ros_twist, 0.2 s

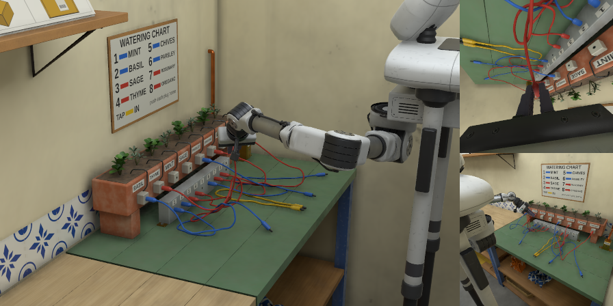R 713 66 231, 38 -62 -69, 84 55 -3, 13. Base. Camera -127 1947 928, 39 -86 -33, -91 -41 1

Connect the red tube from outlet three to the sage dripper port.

twist: {linear: {x: 0.148, y: -0.058, z: -0.011}, angular: {x: 0.55, y: 0.55, z: 1.27}}
gripper: {position: 0.000}
cmd_vel: {linear: {x: 0.000, y: 0.000}, angular: {z: 0.00}}
